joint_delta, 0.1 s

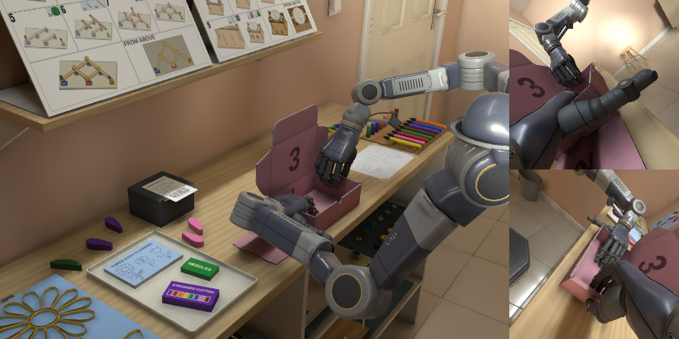R joints 41 85 -99 84 110 -56 -55, 495 -101 50, 6 -7 -100, 3 100 -7, 17, tips 15 34 123, 21 66 123, 4 67 123, -12 66 120, -27 69 109. L joints 36 39 -53 66 92 -81 -88, 501 71 -15, 5 -44 -90, 5 90 -43, 72, tips 123 -24 44, 22 -110 122, 4 -112 124, -13 -111 120, -33 -106 101. Torso joints 536. Base. Camera -114 1087 727, 54 -72 -44, -80 -60 2

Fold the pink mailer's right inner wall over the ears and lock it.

R537501541497561470455513t500488502i500502502m500501502r500503501l500503500 L497502498495496500503485t500500501i500506502m500503501r500500500l500500500 T496 B500500500
